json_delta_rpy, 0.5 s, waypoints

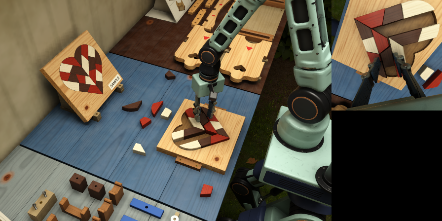R 347 -63 858, 0 0 -100, 71 71 0, 39. Base. Camera 138 769 1735, 28 -64 -71, -91 -41 1

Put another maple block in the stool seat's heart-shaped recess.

{"arm": {"position": {"x": 5.9, "y": 0.5, "z": 12.8}, "rotation": {"roll": 0.0, "pitch": 0.0, "yaw": -2.0}, "grip": 0.32}, "base": {"forward": -0.1, "left": 0.1, "turn_left": 0.0}}
